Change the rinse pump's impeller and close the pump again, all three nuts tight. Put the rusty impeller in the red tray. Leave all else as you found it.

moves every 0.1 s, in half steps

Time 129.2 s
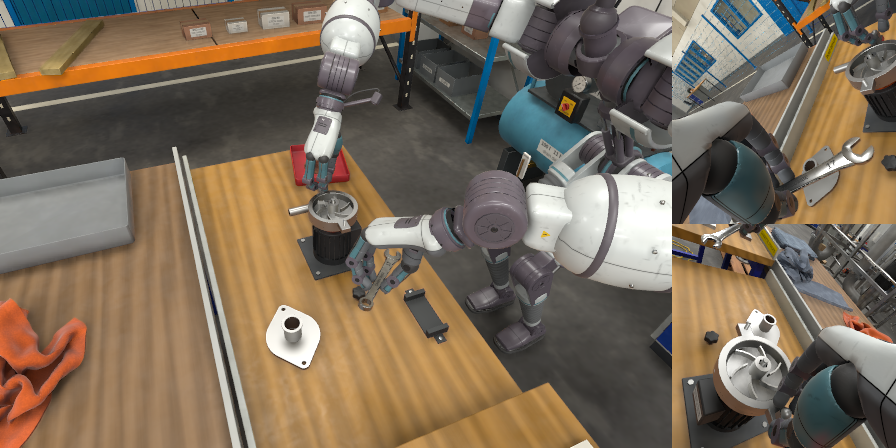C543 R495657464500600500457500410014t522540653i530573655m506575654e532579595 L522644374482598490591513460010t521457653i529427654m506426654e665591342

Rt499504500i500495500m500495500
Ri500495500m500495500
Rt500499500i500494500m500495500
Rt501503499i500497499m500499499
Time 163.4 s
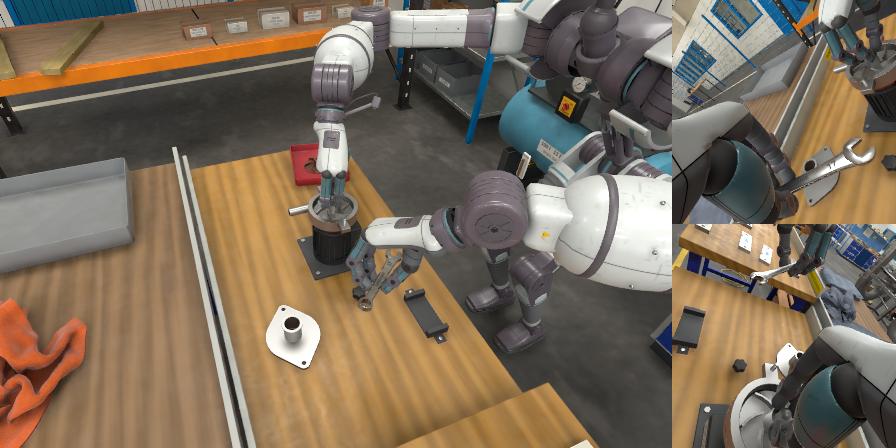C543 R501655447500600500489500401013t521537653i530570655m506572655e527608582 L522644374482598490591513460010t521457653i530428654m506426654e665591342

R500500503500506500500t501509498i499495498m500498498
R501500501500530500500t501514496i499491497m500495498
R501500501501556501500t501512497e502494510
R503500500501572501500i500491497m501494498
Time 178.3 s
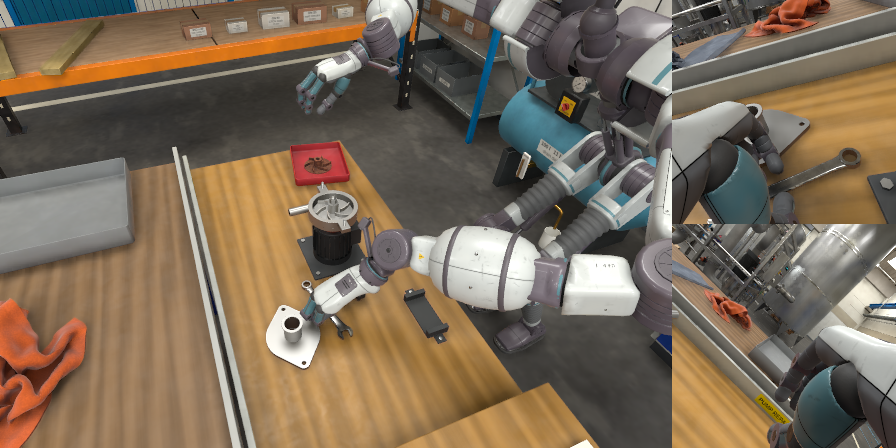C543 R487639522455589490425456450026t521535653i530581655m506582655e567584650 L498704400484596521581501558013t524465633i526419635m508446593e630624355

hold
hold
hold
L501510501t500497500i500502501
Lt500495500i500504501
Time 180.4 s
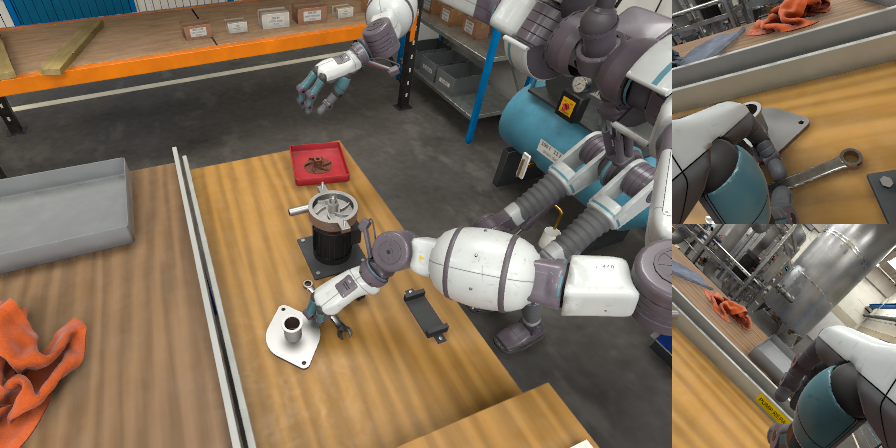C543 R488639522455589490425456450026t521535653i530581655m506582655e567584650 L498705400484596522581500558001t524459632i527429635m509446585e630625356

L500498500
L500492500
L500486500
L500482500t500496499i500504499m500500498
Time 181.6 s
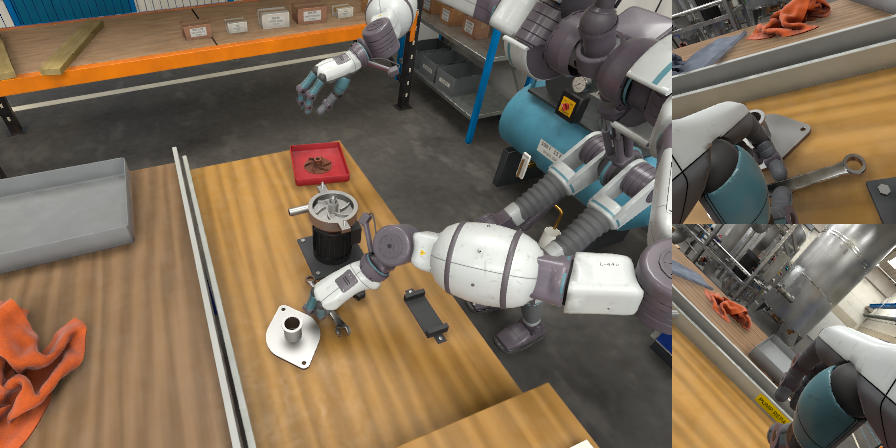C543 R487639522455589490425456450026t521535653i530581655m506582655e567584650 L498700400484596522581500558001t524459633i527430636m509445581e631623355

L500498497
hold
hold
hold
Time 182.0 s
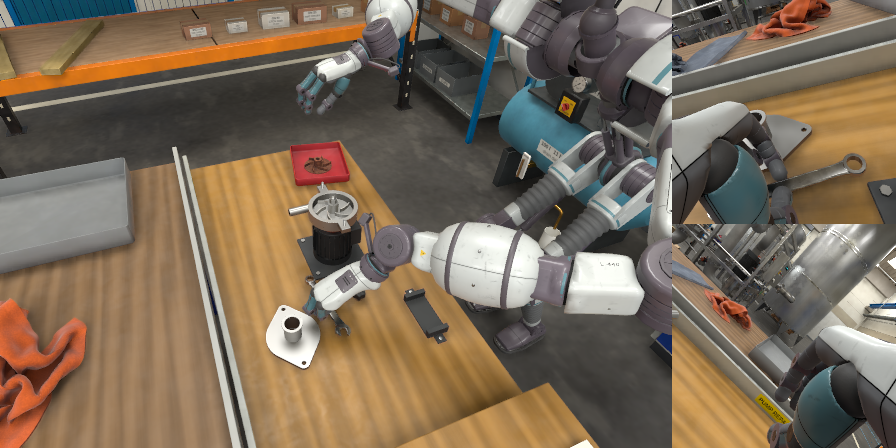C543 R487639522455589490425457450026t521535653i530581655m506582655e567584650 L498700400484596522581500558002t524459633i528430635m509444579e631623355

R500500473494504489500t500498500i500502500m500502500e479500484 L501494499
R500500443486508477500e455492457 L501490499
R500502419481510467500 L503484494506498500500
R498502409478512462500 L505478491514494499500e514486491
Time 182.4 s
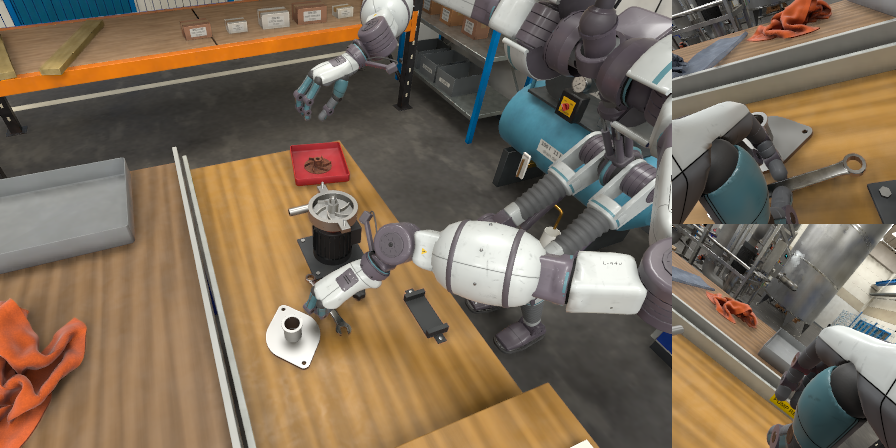C543 R488639512468593484417464457030t521533653i530583655m506583655e559582642 L499699400484596523581499559002t524459633i528430635m509444579e632622354

R499502405475514459500 L508466488523490499500e519482488
R502500405475514459500 L509460487530488497500e523484486
R501502406475514459500 L510458482535486497500e530488484
R501504406477514460500 L512454481541482496500e536490484
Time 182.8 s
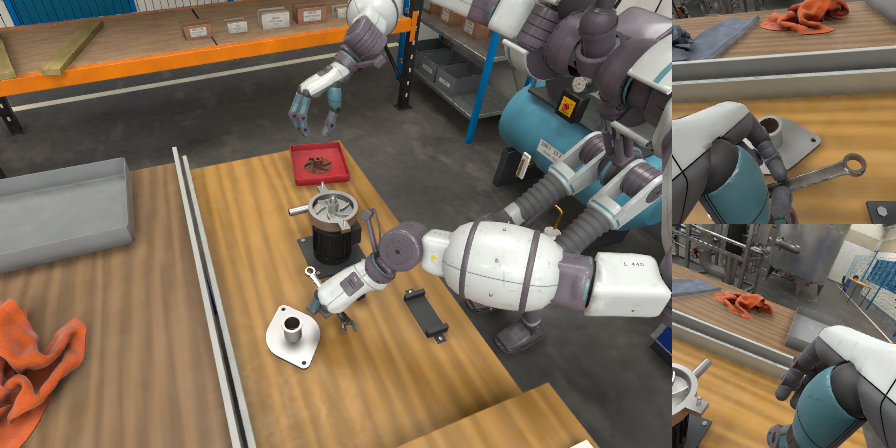C543 R489640494491595470407482469030t521533653i530583655m506584655e547578627 L500692398483591537577488563002t524459633i528430635m509444579e637619351

R499504405477514460500 L512450478547480496500e539492484
R501504406475514459500 L514450478552478496500e542496484
R501506406475514459500 L514448478555476496500
R501506406474514460500e464518433 L516446479556476497500
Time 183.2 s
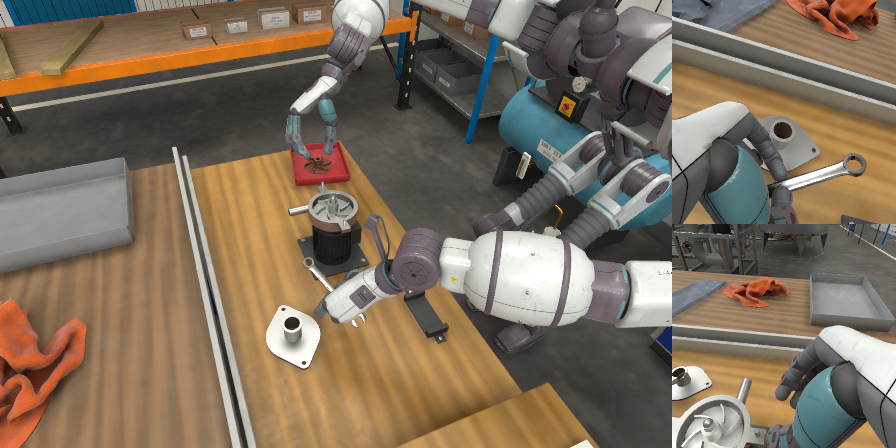C543 R490640473516587454402507480030t521533653i530583655m506584655e539578612 L503681395477574564566464566002t524459633i528430635m509444579e645618348

R501506406474514460500e467518432 L514446478556476497500
R502508408477514460500e468526434 L516448479558476496500
R504508406477514460500e471532436 L516448482558476496500
R504510406474514460500e474538439 L515450484556476497500
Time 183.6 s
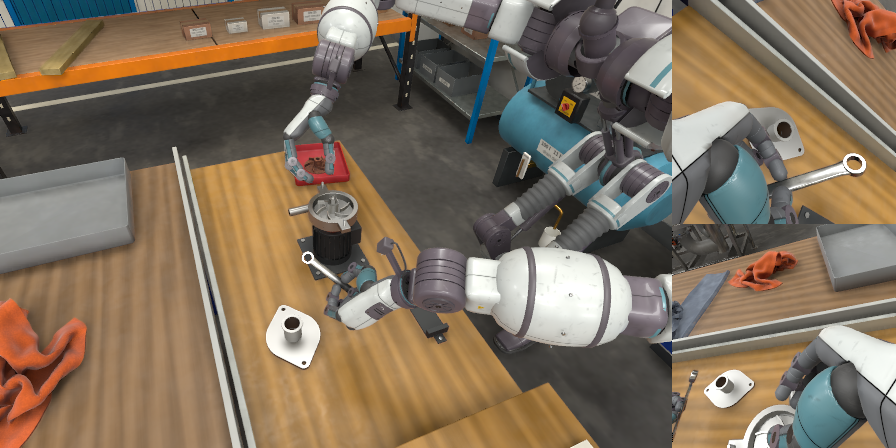C543 R491641450536567436408536486030t521533653i530583655m506584655e532583597 L506666391464540584552433554001t524459633i528430635m509444579e654620346

R504510406474514460500e475542435 L516454485554478497500
R504510406475514459500e478546435 L515456486551478497500
R505510405475514459500e481552434 L512460489548480497500
R505510405474514460500e484558434 L511466491542484498500t502493497i500504498
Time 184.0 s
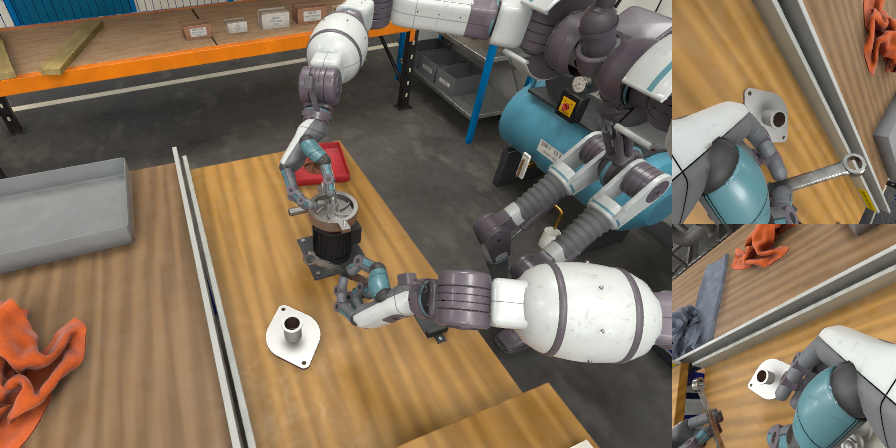C543 R492642432545545423419557486030t521533653i530583655m506584655e527592583 L508657389452512587544418536001t524458633i528430635m509444579e662622345

R505512405474514460500 L510472492535486497500
R506512406475514459500 L508476494528488499500
R508512405475514459500 L505482497520492499500
R508510408475514462500e499564432 L504490498514496499500
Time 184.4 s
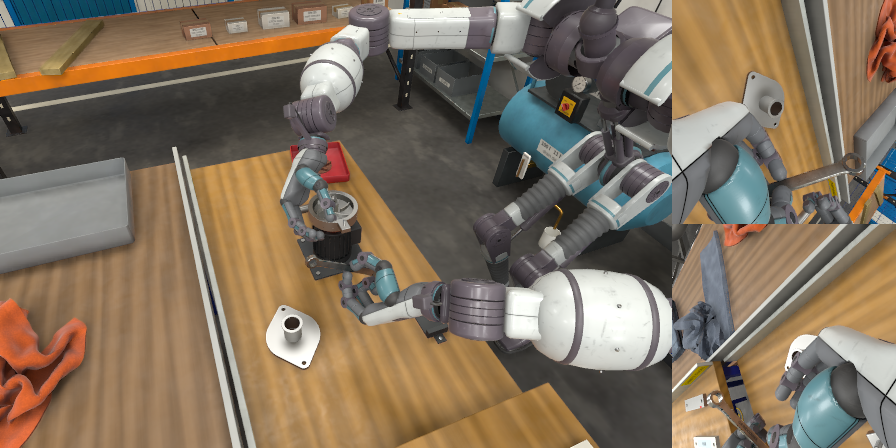C543 R493643409546512412441578480030t521533653i530583655m506584655e525607568 L509650387443491581540410518001t524458633i527429636m509444579e667624344

R507508423480512468500 L501496499
R504506445486510477500 L501498499
R504502471492506488500
hold
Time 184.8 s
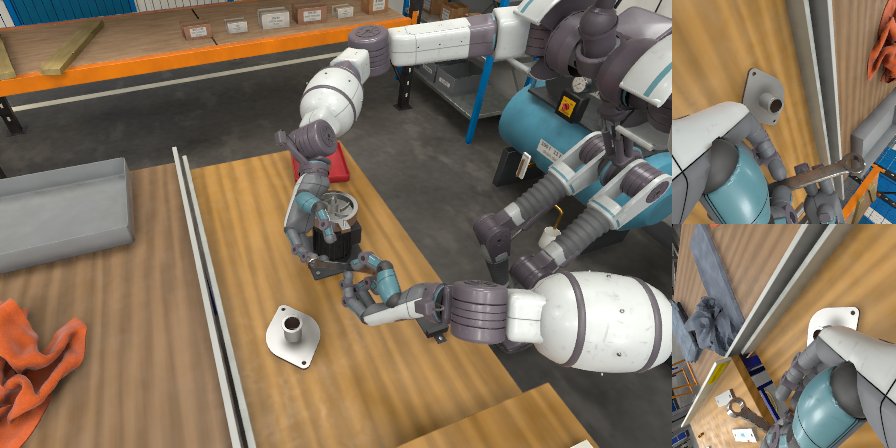C543 R494643396541495409454585474030t521533653i530583655m506584655e526616559 L510649387442489581539409515001t524458633i527429636m509444579e667624344

R501498501
hold
R501500496
R508500483500500497500
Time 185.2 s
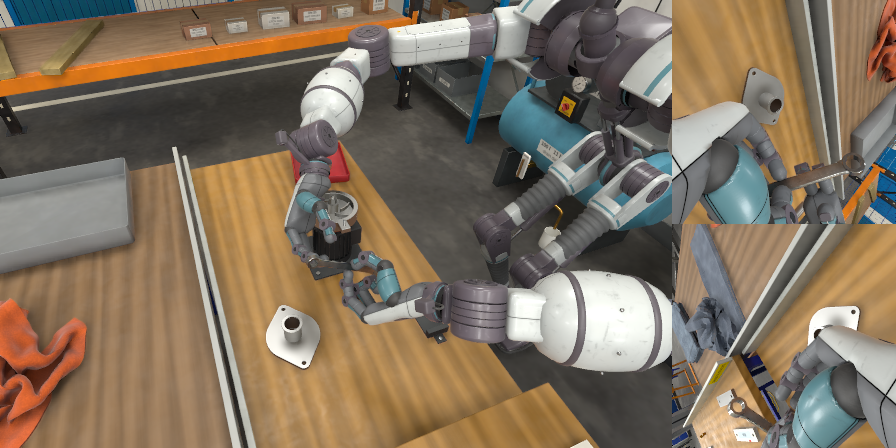C543 R494643396541495409454585474030t521533653i530583655m506584655e526616559 L510649387442489581539409516001t524458633i527429636m509444579e667624344

R515498468501502496500t501502500i500498500m500498500
R518498462t501503500m500499500
R515496465t501508499i500495499m500497499
R514500470t500501500i500499500m500499500
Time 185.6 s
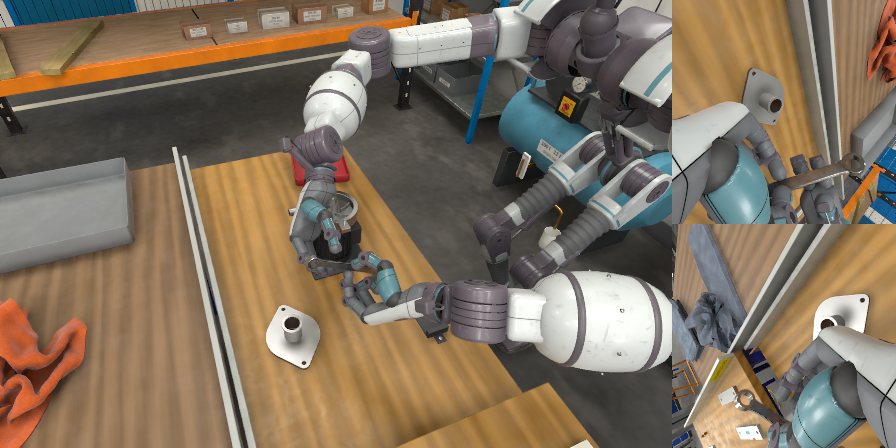C543 R497643389540494409455586475025t522536653i530581654m506582654e526615553 L510649387442489581539409516001t524458633i527429636m509444579e667624344

R511498475t500499500
R506498484
hold
R500500500
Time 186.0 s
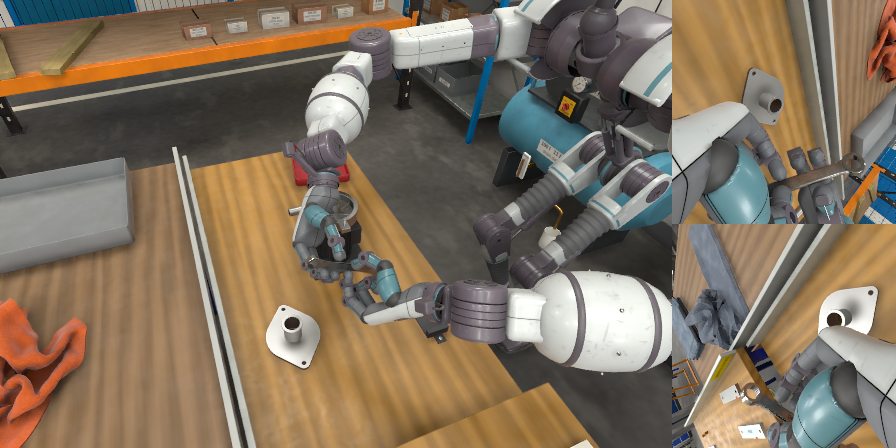C543 R499643385540494409455586475025t521536653i530581655m506581655e526614549 L510649387442489581539409516001t524458633i527429636m509444579e667624344

Rt500499500
Rt500501500i500498500m500498500
Rt500504500i500495500m500495500
R500500500499502499500m500495500e499492501
Rt500504500i500495500m500495500
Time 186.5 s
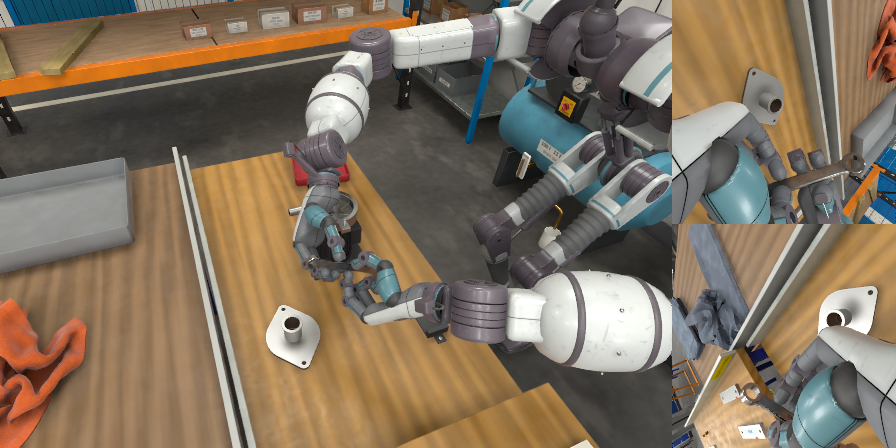C543 R499643385540494408456586475019t522538653i530577655m506577655e526613550 L510649387442489581539409516001t524458633i527429636m509444579e667624344

Rt500503500i500495500m500495500
Rt500503500i500495500m500495500
Rt500503500i500494500m500495500
Ri500498499m500499499
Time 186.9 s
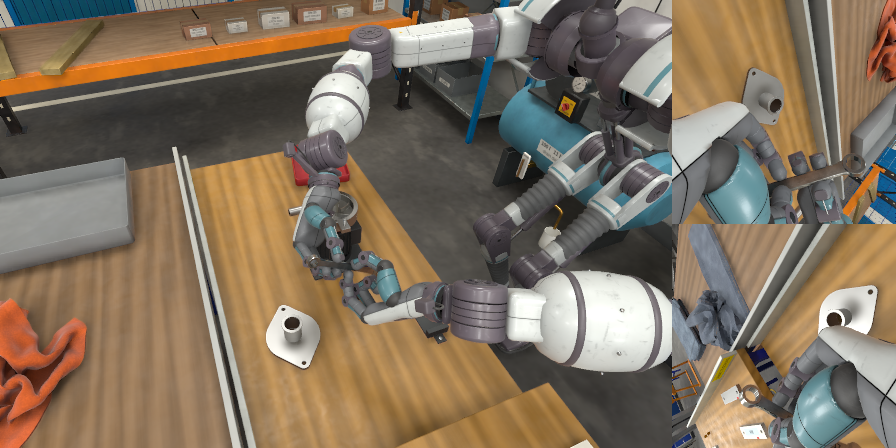C543 R499643385539494408456586475012t522540653i530573655m506573655e526613550 L510649387442489581539409516001t524458633i527429636m509444579e667624344

Rt501509497i500494497m500498498
Rt501516495i500491496m500496497
Rt501517494i500490496m500495497
Rt501516495i499489496m501494498 Lt502495498i501504499
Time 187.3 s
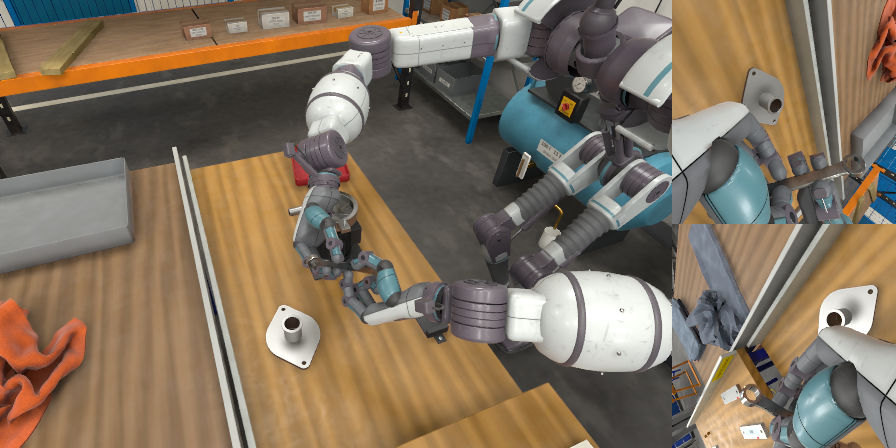C543 R499643385539494408456586475010t522542653i530572654m505573654e526613550 L510649387442489581539409516001t524458633i527429636m509444579e667624344

L500500500t500498499i500501500
Lt500501500i500499500
Rm500494498 L500500500500502500500
Lt500502500i500499500
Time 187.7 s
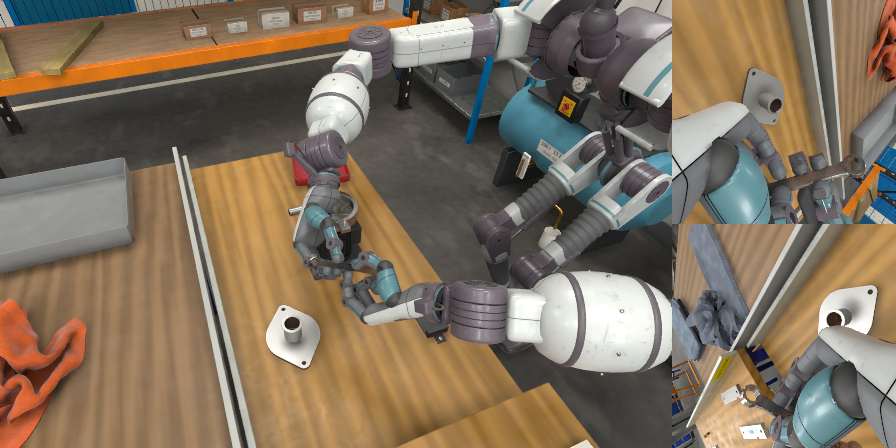C543 R499643385539494408456586475010t521542653i529572654m506573654e526613550 L510649387443489581540409515002t524459633i527428636m509444579e667624344

Lt500502500i500499500
Lt500504500i499496500
L504500496500498500500t500506500i499491499m500501504
L512502487t500509500i498488499m500500507
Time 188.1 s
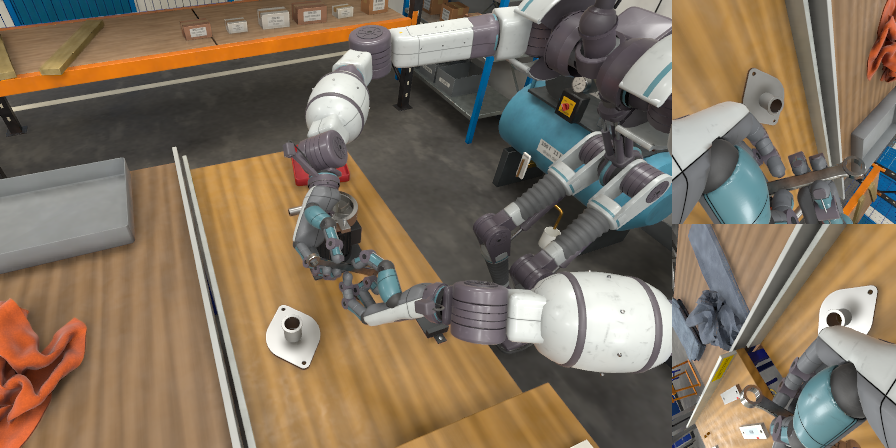C543 R499643385539494408456586475010t521542653i529572654m506573655e526613550 L510649386443489581540409515008t524462633i526424636m509444580e667625344

L521504473500498500500t500509502i499490500m500500507
L525504466t500505500m500500507
L517504475t500501500m500501506
L507502490m500501505
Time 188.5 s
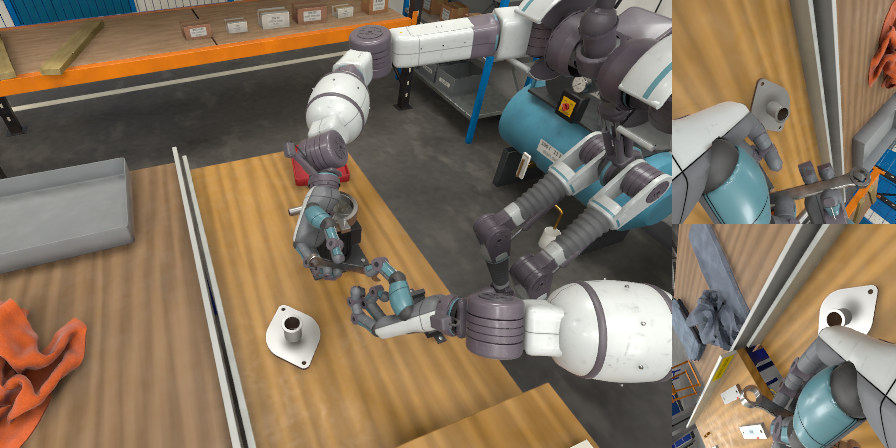C543 R499643385539494408455586475010t521542653i529572654m506573655e526613550 L514650381442489581539409516020t524470634i525414636m509445590e672624344

Lm500501503
Lm500500502
R501500501 L501498499496502502500t500502500i499499500
R506498500503498503500 L510494482475510504500t500505500i499495500
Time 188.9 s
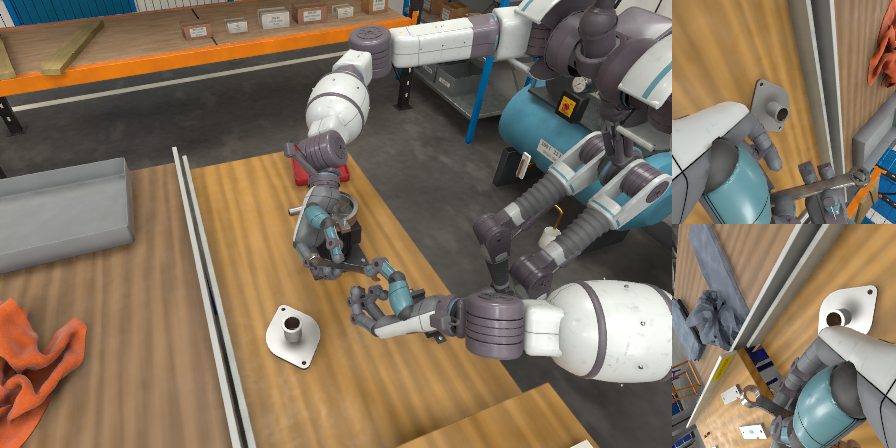C543 R499643385539494408455586475010t521542653i529572654m506573655e525613550 L514650380443491582540410518020t524470633i525413636m509445593e672624344

R510498501506496508500 L518488468454518507500t500508502i499492502e504464493
R520496502512492516500 L523482459441524509500t499510508i498491507
R530500503518490522500 L526482459435526509500t497511514i497491512
R540506504524486527500 L526484459434526508500t498509515i498493515
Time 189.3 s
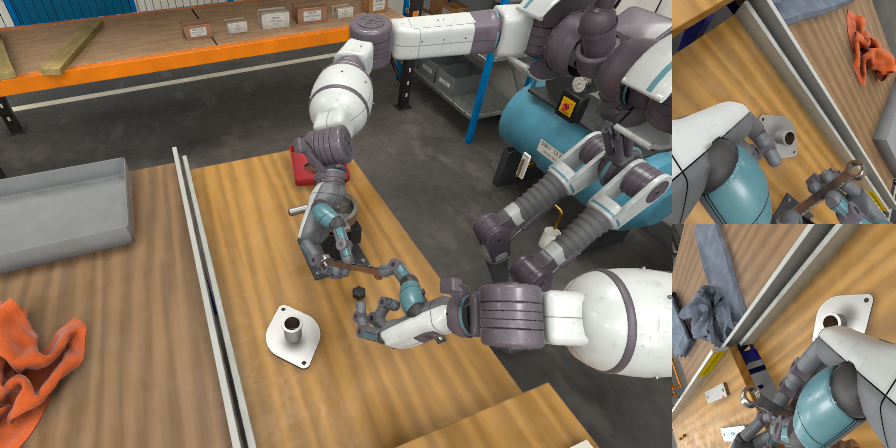C543 R504644386545508411446582480010t521542653i529572654m506573655e525605549 L520648372457525587551427546039t522483645i522401646m509445593e673617342

R548514503530484532500 L525484460435524509500t502509511i499490511
R554522503533480538500e505410464 L525482463435524509500t501511506
R561528501535478542500t503515495m500493497e512402454 L526484465435526509500t502512503i500488502
R565536502539476546500 L526484465437526508500t500512501i500488501
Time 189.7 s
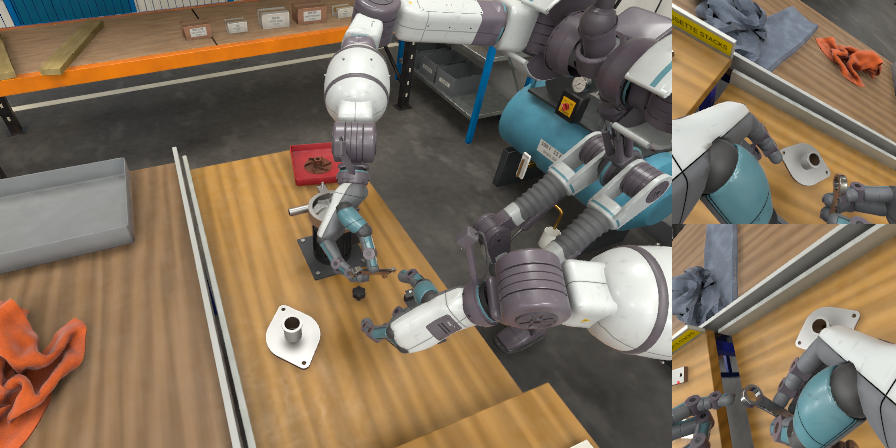C543 R516650387550541424427568489010t521542653i529572654m506573655e526588543 L526647364469561573565457563059t523496654i522388655m509445593e676611341

R570538503542476549500 L528484466435526509500t500508500
R572546503542476549500 L528486466435526509500t498504500
R575548500542474549500 L529488467437524510500t498502500e530476497
R576554499544474550500e538458407 L527488470437524510500
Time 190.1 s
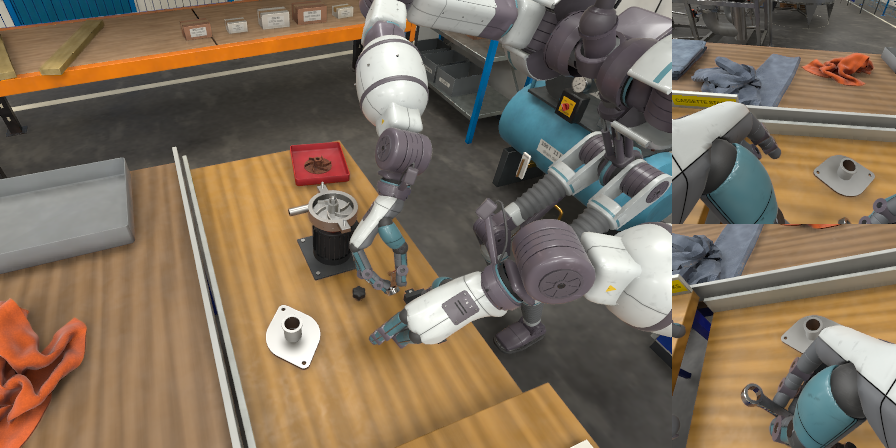C543 R531662388540577450409541491010t521542652i529572654m505573655e532570527 L532645355475587543579492561069t522502654i522382655m509445593e681607341

R575554500542476549500e535486408 L530490470435526509500
R574556499539476546500e532508411 L530492470437526508500
R571558499539478543500e529530413 L530492470437524508500
R566556498535480539500e523552424 L530494470437524510500
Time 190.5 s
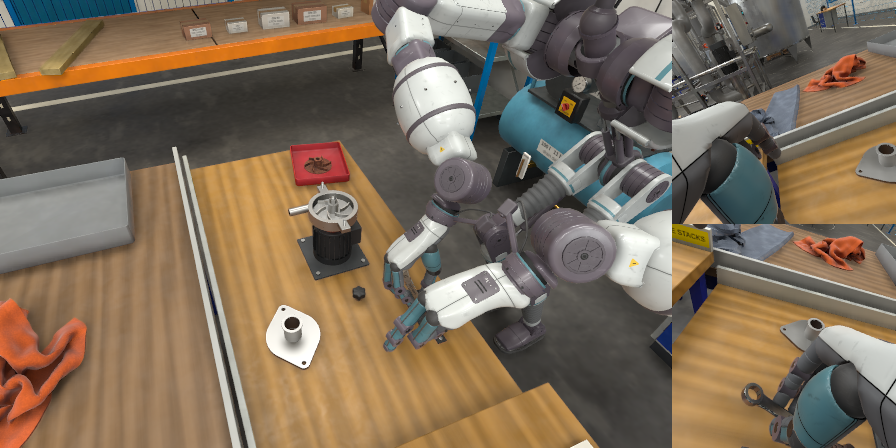C543 R545675390516597480402513483010t522542652i529572654m505573655e539571509 L538643347473596504588523542069t522503653i522382655m509445593e689604341

R561554498530482535500e519560434 L530496470437526510500
R551550500524484530500e521560441 L530496473442524507500
R541546499521488524500e519560449 L526496477451520507500
R528536499515492516500e511560467 L515498486469512504500
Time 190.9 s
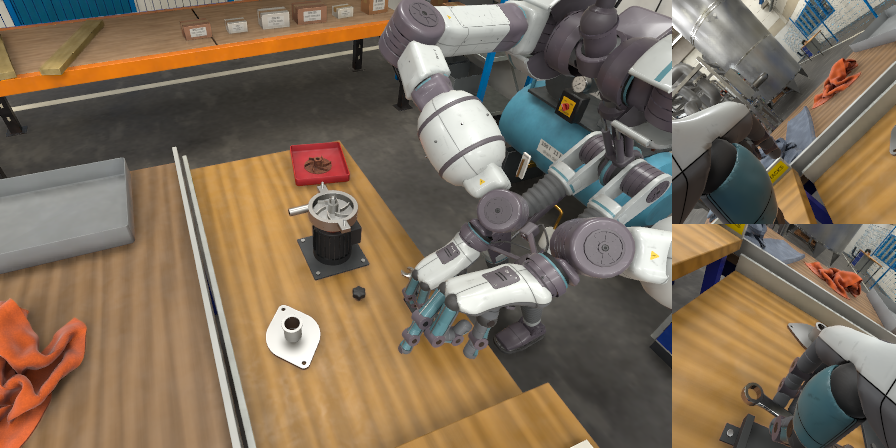C543 R554685390497600498404497474010t522542653i529572654m505572655e543583497 L544642340466589471591539515069t522503653i522382655m509445593e699603342

R518534500510496509500e501560487
R506522500e497548497
R501516501e493534507
R501506501e496518504
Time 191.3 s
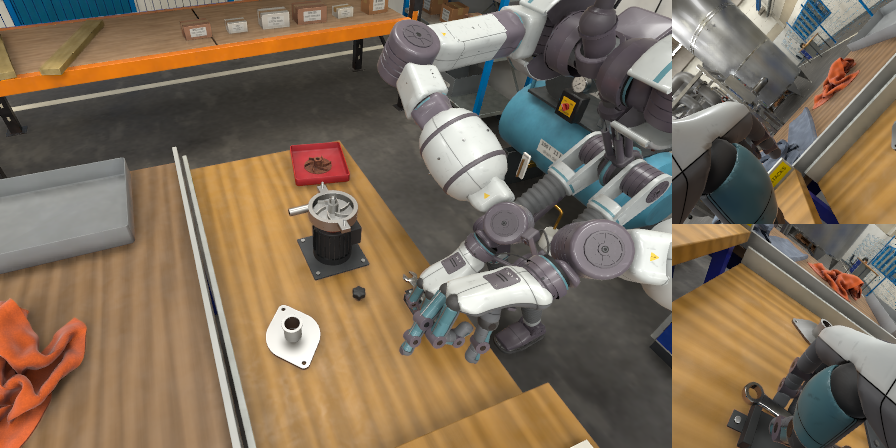C543 R555689391495600501404495472010t522542653i529572654m505572655e543593496 L544643340466589470591540514069t522503653i522382655m509445593e700603342

hold
hold
hold
R499512499510498504500e505522491
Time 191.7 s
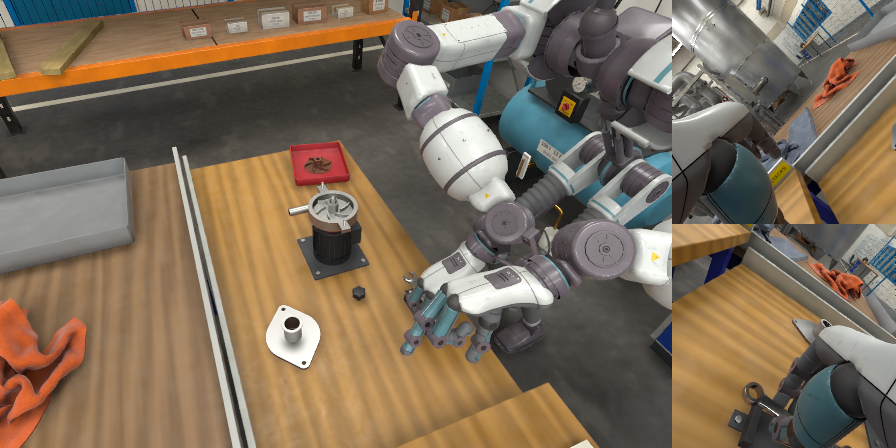C543 R555689391494600501404495472010t522542653i529572654m505572655e542594496 L544642340466589470591540514069t522503653i522382655m509445593e700603342

R497524497517496508500e510542482
R500528497516496506500e509546487
R500522497509498502500e504538496
R500518500e503534497
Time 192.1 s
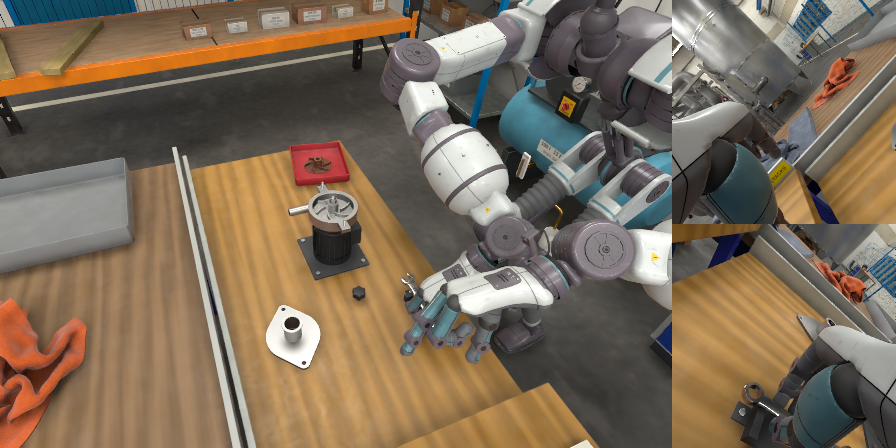C543 R554695391492599510405495470009t522542653i529572654m505572655e544602493 L544643340466589470591540514069t522503653i522382655m509445593e700603342

R501518501501500501500t501512497i500492498m501495498e500534503
R499510501t500504499i500497499m500498499e499530504
R499506501t500499500i500501500m500501500e496528510
R500504500e498526509
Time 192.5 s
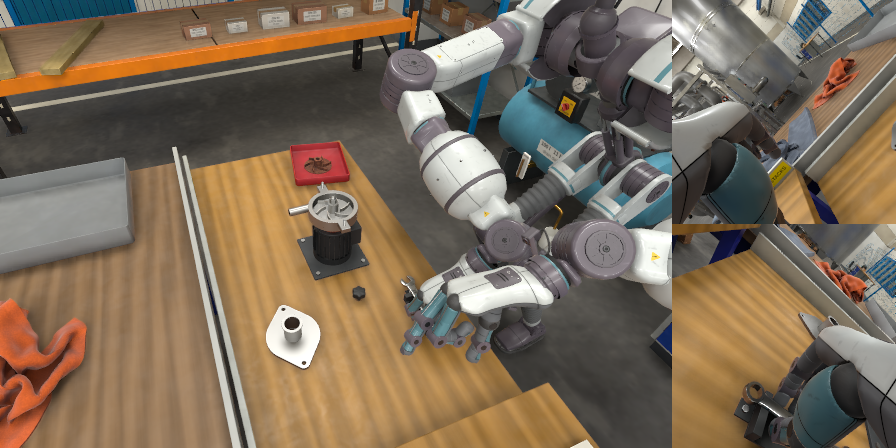C543 R554697391491599511405494470012t522540653i529573654m505573655e544609494 L544642340466589470591540514069t522503653i522382655m509445593e700603342

Ri500501500m500501500e499526507
Rt500499500i500501500m500501500e499526507
Rt500497500i500503500m500503500
Rt500493500i500508500m500508500e499514504
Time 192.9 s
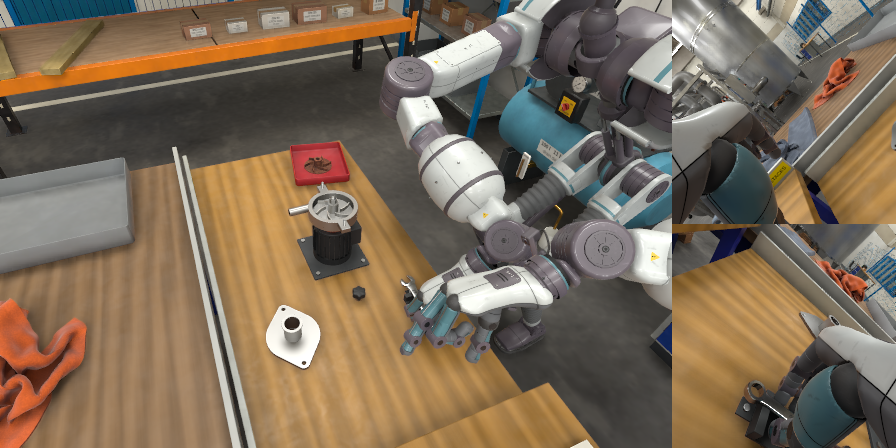C543 R554697391491599511405495470016t521538653i529575654m505575655e543614496 L544643340466589470591540514069t522503653i522382655m509445593e700603342

Rt500494500i500507500
Rt500497500
hold
hold
Lt500501500i501498500m499500505
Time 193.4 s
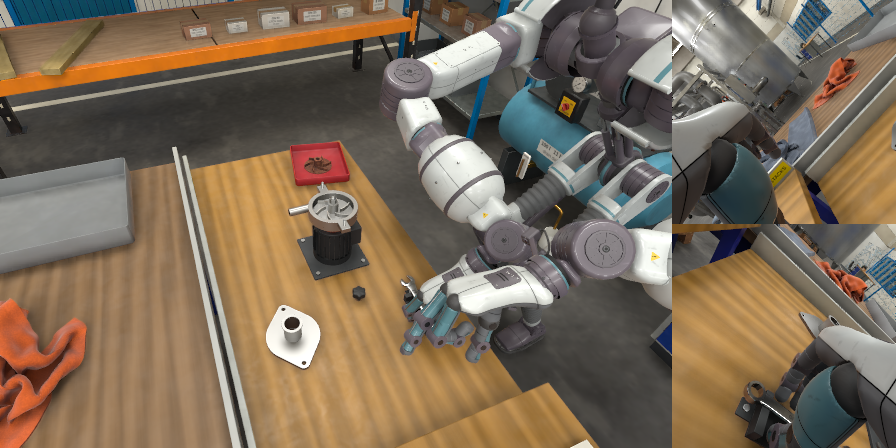C543 R554697391491599511405494470027t521534653i529581654m505582655e543615496 L544642340466589470591540514069t522503653i522382655m509445593e700603342

Lt500504500i504495500m498494527
Lt500508499i506491499m497466553
Lt500509498i507491498m498435553
Lt500507499i503494499m500439533
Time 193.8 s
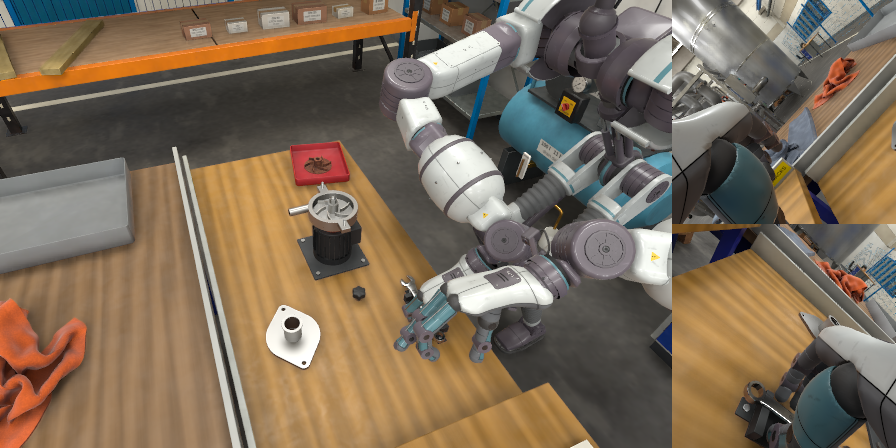C543 R554697391491599511405494470027t521534653i529581654m505582655e543615496 L544643340466589470591540514105t521511652i528372654m506400652e700603342

Li502497500m499456509
Lm500480500
hold
R500496500
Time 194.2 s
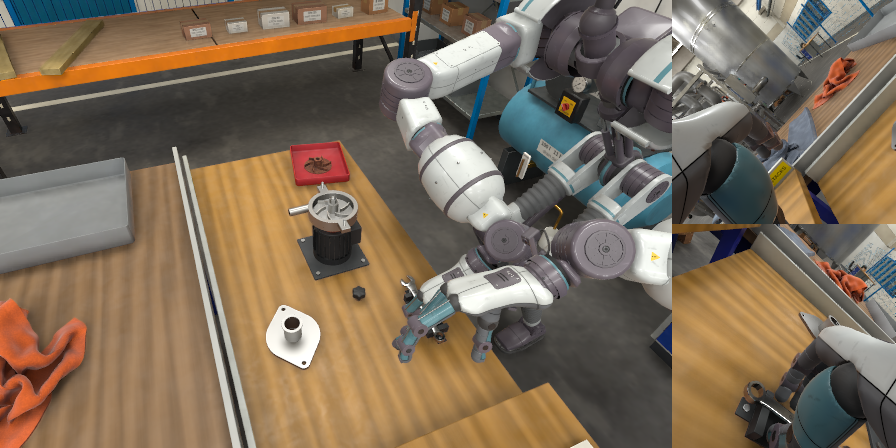C543 R554697391491599511405494470027t521534653i529581654m505582655e543615496 L544642340466589470591540514119t522513652i529371654m506371655e700603342

R500474500e495516514
R497450506e491534525
R492442533499498501500e480544549
R485444562499496504500e467520570
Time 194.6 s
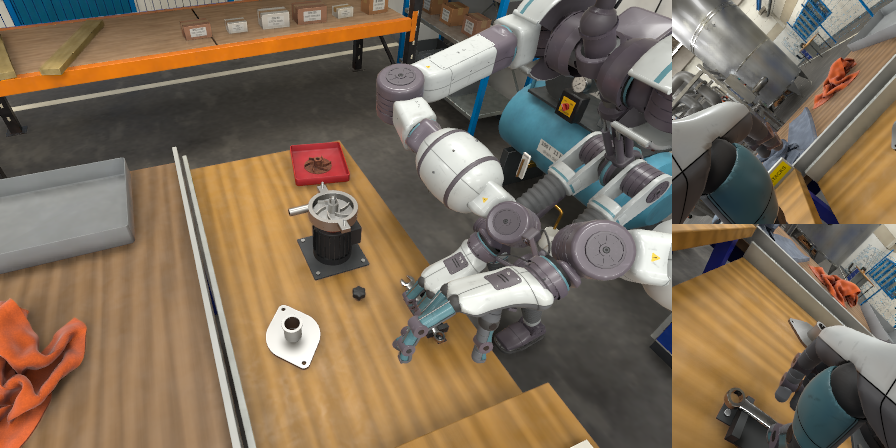C543 R553687395490599510405494469027t521534653i529581654m505582655e541620501 L544643340466589470591540514119t521514652i529371654m506370654e700603342

R474450589497496506500e455490589
R469454606498494509500e450472603
R468456614498494509500e453468609
R468456614498494509500e459474614
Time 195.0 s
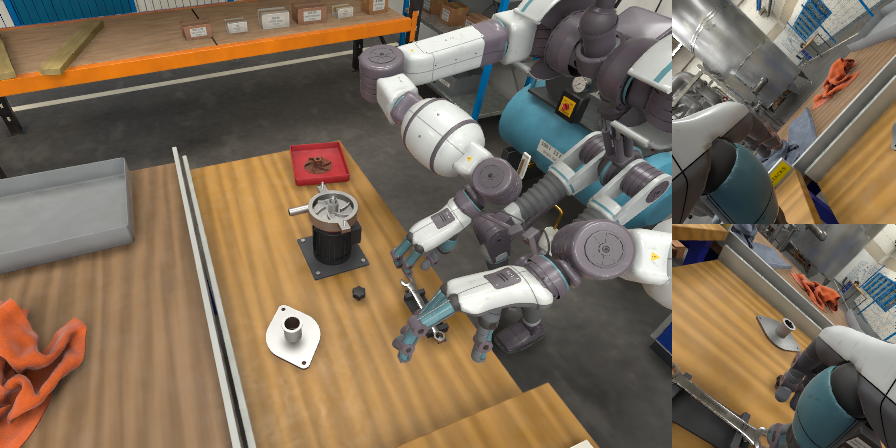C543 R548678414484598507407487465027t521534653i529581654m505582655e532616522 L544643340466589470591540514119t521514652i529371654m506370654e700603342

R468456614499496507500e467488621
R468458614499496507500e474484622
R468458614499494507500e480472624
R465458614499494507500e484464631
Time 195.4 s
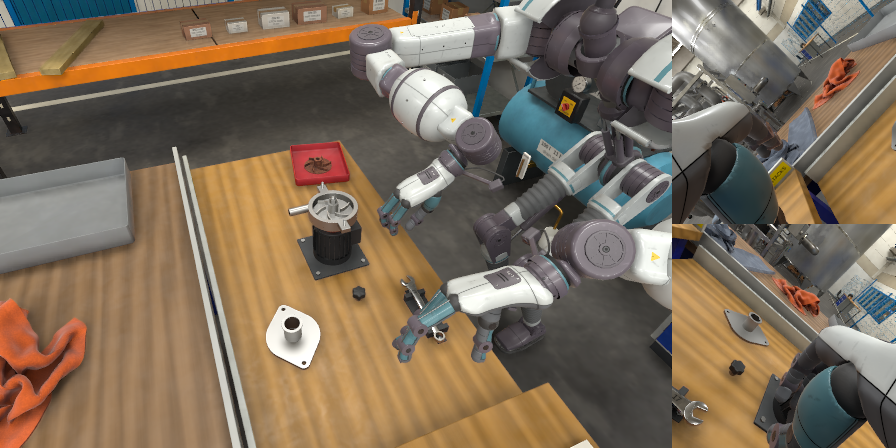C543 R540668440477597504410480462027t521534653i529581654m505582655e526612548 L544643340466589470591540514119t521514652i529371654m506370654e700603342

R461458613499494507500e493464633
R455460610498494509500e503466637
R448462606498494509500e513470641
R442464604499494507500e522470646
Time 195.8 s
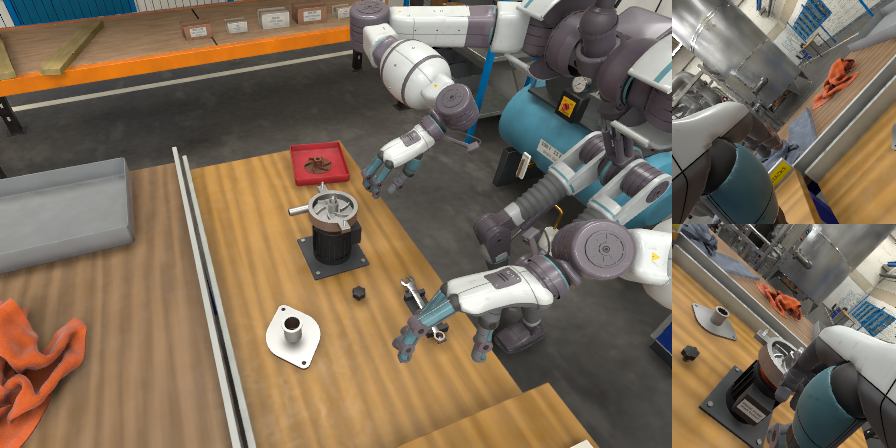C543 R530660463471596500413474458027t521534653i529581654m505582655e526605577 L544642340466589470591540514119t521514652i529371654m506370654e700603342

R436466601499496507500e532474641
R432468600498496509500e542476645
R430468599498494509500e553482642
R430468599496494507500e562484637
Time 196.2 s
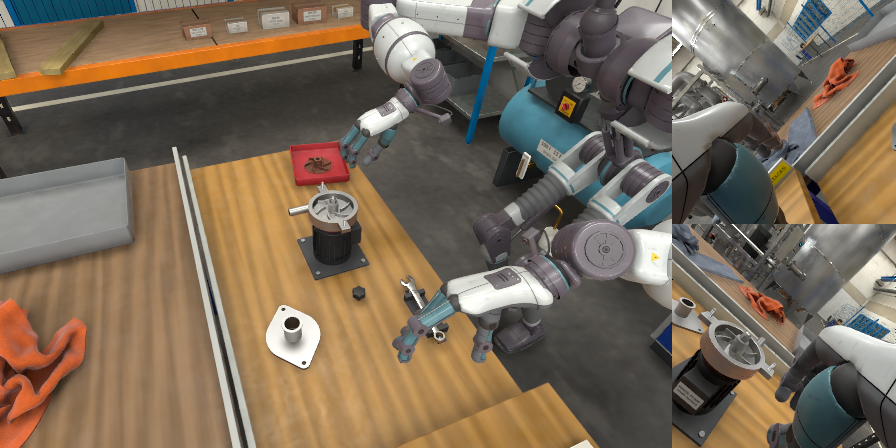C543 R515652484465594497417468455027t521534653i529581654m505582655e534600607 L544642340466589470591540514119t521514652i529371654m506370654e700603342

R431468597496494507500e569486629
R433470598496494507500e576490619
R430468599498494509500e580490612
R430468599498494509500e583498605
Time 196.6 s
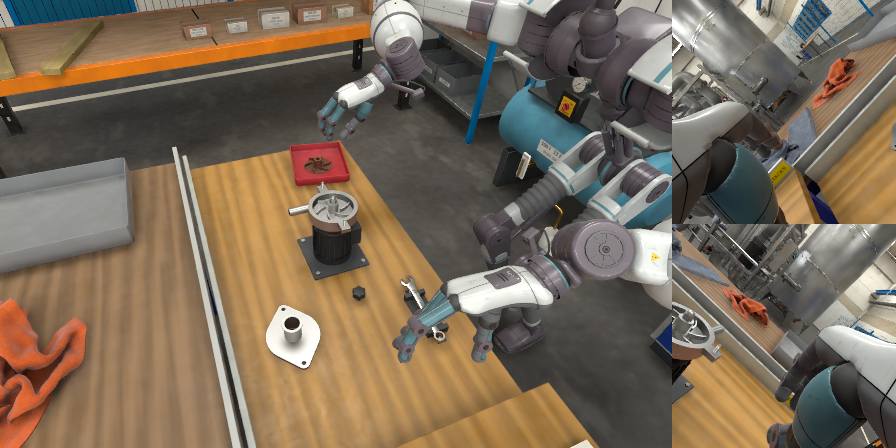C543 R501646504460591494421462452027t521534653i529581654m505582655e550597633 L544643340466589470591540514119t521514652i529371654m506370654e700603342

R433468596496494507500e583496593
R437470591496496507500
R451478569497496506500
R467486546497498506500 L500500500t500493502i500502501m500502500
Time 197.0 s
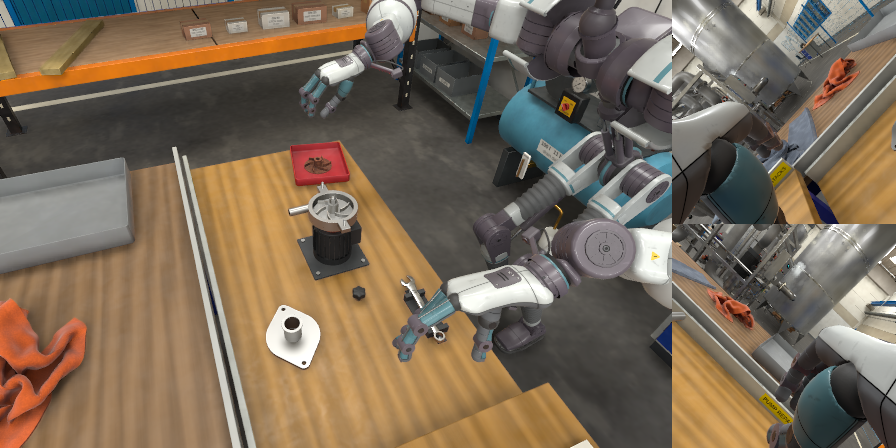C543 R490640520456589491424458450027t521534653i529581654m505582655e565597649 L544642340466589470591540514119t521514652i529371654m506370654e700603342

R483494522 L502516518503500497500t500490502i500506501m500505500
L506532541507498493500t500487501i500509500m500509500
L512546565511496488500t500488500i500510500m500510500
L516556581515494486500t500490499i500509499m500511500
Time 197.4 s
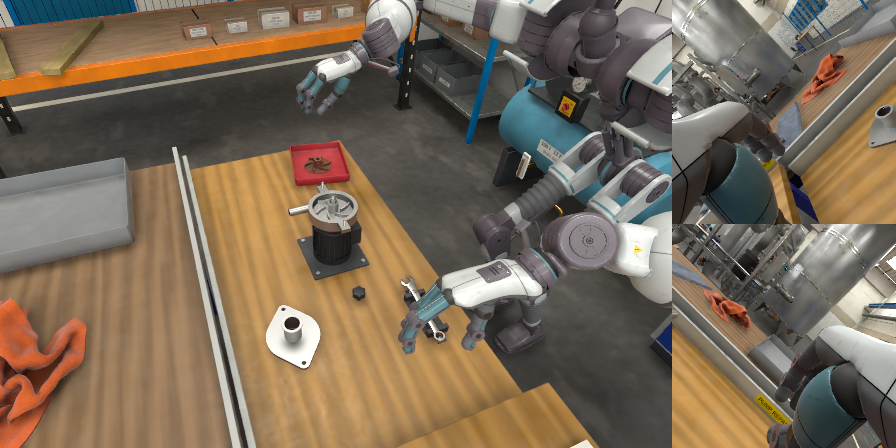C543 R487639523455589490425456451027t521534653i529581654m505582655e567598651 L546650350471592475592534518097t522498653i529383655m506380654e699604342

L516560590516492485500t500491500i501510500m500511500
L516562590515494484500t500490500i501510500m500511500
L516562590515494484500t500489500i500511500m500511500
L515562588516494485500t500489500i500511500m500511500
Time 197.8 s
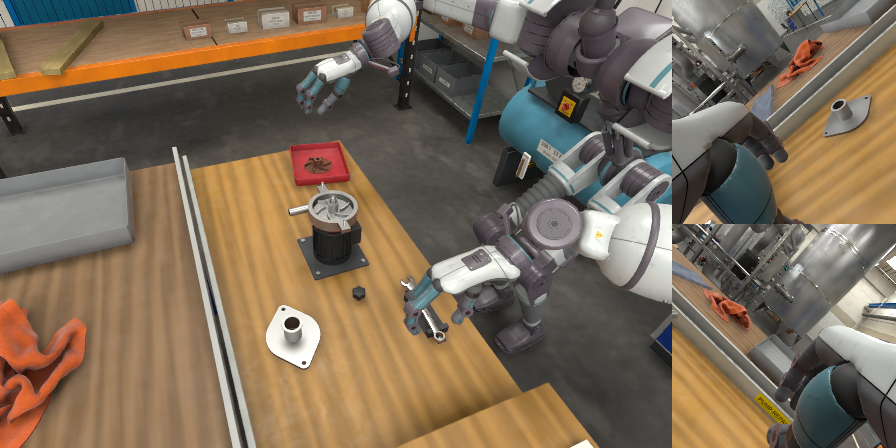C543 R487639523455589490425456451027t521534653i529581654m505582655e567598651 L550663369483597484594521526071t522486653i530396654m506394654e692608341

L515562591518494483500t500490500i500511500m500511500e455516500
L515562588516494482500t500491500i500511500m500511500
L516560587515494484500t500492500i500511500m500511500
L514560580513494485500t500492500i500511500m500511500
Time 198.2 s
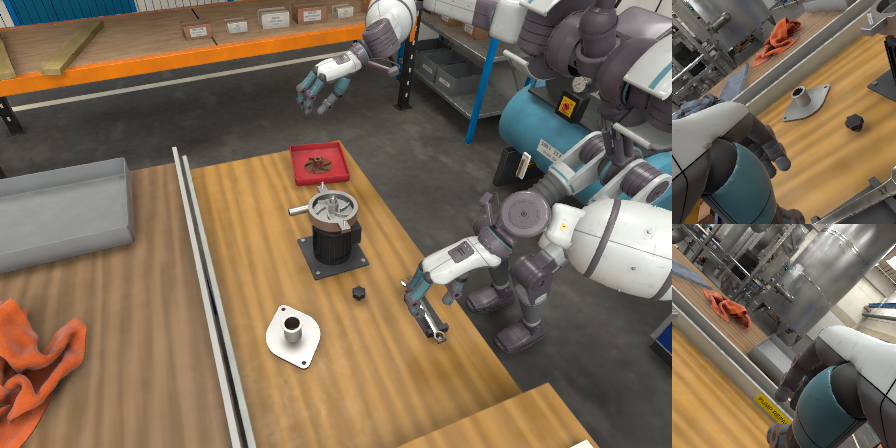C543 R487639523455589490425456451027t521534653i529581654m505582655e567597651 L554676388494600495595507532046t522475653i530410655m506408654e683613341

L509554559511496491500t500491500i500510500m500511500
L506550535507498495500t500492500i500505500m500505500
L504548514503500497500t500497500i500503500m500505500
L502542504t500497500
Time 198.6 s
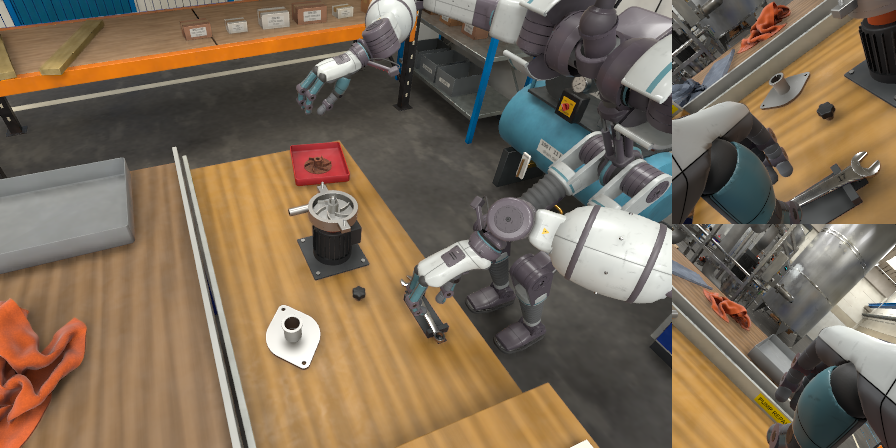C543 R487639523455589490425456451027t521534653i529581654m505582655e567597651 L555687395498600498594502533031t522468653i530417655m506416655e678618342

L500526500i500503500m500502500
Lt500499500i500501500
Lt500499500i500501500m500501500
Li500499500
L500502500t500498500i500501500m500502500
